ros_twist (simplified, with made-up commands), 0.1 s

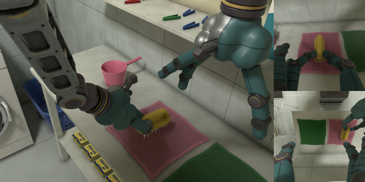R 788 -271 350, 0 0 -100, 0 100 0, 202, tips 0 -119 232, 37 164 206, 0 116 235, -37 164 206. L 759 -17 121, 71 1 -70, -3 -100 -4, 19, tips 0 27 231, 37 -131 229, 0 -21 234, -37 -131 229. Camera 321 -528 753, 50 63 -60, 79 -62 1

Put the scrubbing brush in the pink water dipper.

right_twist: {linear: {x: -0.004, y: -0.001, z: 0.003}, angular: {x: 0.00, y: 0.00, z: 0.00}}
right_gripper: {position: 0.202}
right_thumb: {thumb_x: 0.000, thumb_y: 0.000, thumb_z: 0.000}
right_index: {index_x: 0.000, index_y: 0.000, index_z: 0.000}
right_middle: {middle_x: 0.000, middle_y: 0.000, middle_z: 0.000}
right_ring: {ring_x: 0.000, ring_y: 0.000, ring_z: 0.000}
left_twist: {linear: {x: -0.043, y: 0.081, z: 0.113}, angular: {x: 0.76, y: 0.00, z: -0.75}}
left_gripper: {position: 0.004}
left_thumb: {thumb_x: 0.000, thumb_y: 0.000, thumb_z: 0.000}
left_index: {index_x: 0.000, index_y: 0.025, index_z: 0.010}
left_middle: {middle_x: 0.000, middle_y: 0.000, middle_z: 0.000}
left_ring: {ring_x: 0.000, ring_y: 0.025, ring_z: 0.010}
